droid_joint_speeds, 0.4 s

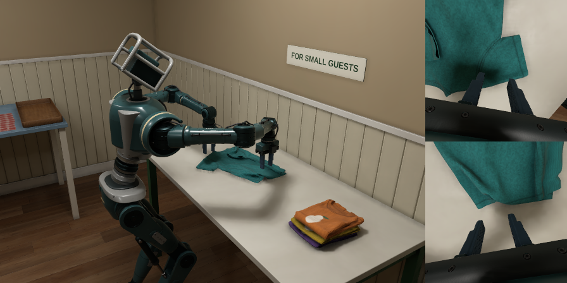R joints 94 39 -103 76 95 -80 -60, 555 -245 93, 1 1 -100, 99 13 1, 43. L joints 90 26 -98 105 87 -83 -4, 413 61 83, 0 1 -100, -99 -12 0, 42. Torso joints 362. Base. Camera -471 -1502 874, 46 80 -38, 86 -50 0

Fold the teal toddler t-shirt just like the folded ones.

[0.07, 0.12, 0.02, 0.19, 0.01, -0.09, 0.05, 0.61, 0.05, 0.01, 0.04, 0.16, 0.04, -0.05, 0.14, 0.59, 0.000, 0.000, 0.000, 0.000]
